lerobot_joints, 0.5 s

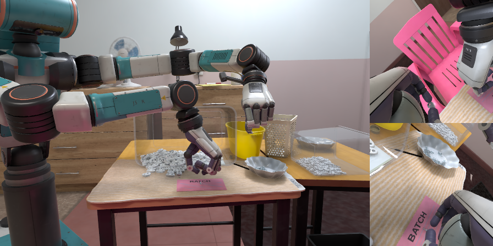R joints 92 -14 -78 60 57 -78 32, 585 248 27, -23 -18 -96, 73 62 -29, 0, tips 17 38 104, 19 58 104, 7 37 87, -9 32 78, -18 33 70. L joints 121 60 -105 74 124 -61 -50, 678 345 138, 0 0 -100, -57 82 0, 0, tips 19 -34 104, 19 -61 105, 7 -33 77, -8 -30 69, -17 -31 61. Torso joints 103. Camera 1015 -254 285, -68 71 -17, 73 69 -2
{"right_j1.pos": 92.5, "right_j2.pos": -14.0, "right_j3.pos": -77.7, "right_j4.pos": 60.2, "right_j5.pos": 56.9, "right_j6.pos": -78.2, "right_j7.pos": 31.9, "right_grip.pos": 0, "right_thumb_x.pos": 17.4, "right_thumb_y.pos": 38.0, "right_thumb_z.pos": 104.2, "right_index_x.pos": 19.0, "right_index_y.pos": 58.1, "right_index_z.pos": 103.8, "right_middle_x.pos": 6.6, "right_middle_y.pos": 36.5, "right_middle_z.pos": 86.5, "right_ring_x.pos": -8.8, "right_ring_y.pos": 31.7, "right_ring_z.pos": 78.3, "right_little_x.pos": -18.5, "right_little_y.pos": 32.5, "right_little_z.pos": 70.3, "left_j1.pos": 120.8, "left_j2.pos": 60.0, "left_j3.pos": -104.5, "left_j4.pos": 73.5, "left_j5.pos": 124.2, "left_j6.pos": -61.0, "left_j7.pos": -50.2, "left_grip.pos": 0, "left_thumb_x.pos": 18.5, "left_thumb_y.pos": -34.2, "left_thumb_z.pos": 104.0, "left_index_x.pos": 18.8, "left_index_y.pos": -61.2, "left_index_z.pos": 104.5, "left_middle_x.pos": 6.7, "left_middle_y.pos": -33.5, "left_middle_z.pos": 76.6, "left_ring_x.pos": -8.1, "left_ring_y.pos": -29.7, "left_ring_z.pos": 68.9, "left_little_x.pos": -17.1, "left_little_y.pos": -30.9, "left_little_z.pos": 61.4, "t1.pos": 102.6}

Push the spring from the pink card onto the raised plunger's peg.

{"right_j1.pos": 93.1, "right_j2.pos": -14.2, "right_j3.pos": -79.8, "right_j4.pos": 59.4, "right_j5.pos": 58.3, "right_j6.pos": -76.3, "right_j7.pos": 32.6, "right_grip.pos": 0, "right_thumb_x.pos": 17.4, "right_thumb_y.pos": 38.2, "right_thumb_z.pos": 104.1, "right_index_x.pos": 18.9, "right_index_y.pos": 57.6, "right_index_z.pos": 103.2, "right_middle_x.pos": 6.5, "right_middle_y.pos": 36.5, "right_middle_z.pos": 86.4, "right_ring_x.pos": -8.8, "right_ring_y.pos": 31.5, "right_ring_z.pos": 77.9, "right_little_x.pos": -18.1, "right_little_y.pos": 32.9, "right_little_z.pos": 70.7, "left_j1.pos": 120.9, "left_j2.pos": 60.0, "left_j3.pos": -104.5, "left_j4.pos": 73.6, "left_j5.pos": 124.2, "left_j6.pos": -61.0, "left_j7.pos": -50.2, "left_grip.pos": 0, "left_thumb_x.pos": 18.5, "left_thumb_y.pos": -37.1, "left_thumb_z.pos": 102.1, "left_index_x.pos": 18.7, "left_index_y.pos": -58.1, "left_index_z.pos": 102.8, "left_middle_x.pos": 6.6, "left_middle_y.pos": -33.4, "left_middle_z.pos": 76.5, "left_ring_x.pos": -7.9, "left_ring_y.pos": -29.9, "left_ring_z.pos": 67.4, "left_little_x.pos": -16.1, "left_little_y.pos": -31.0, "left_little_z.pos": 61.9, "t1.pos": 102.0}
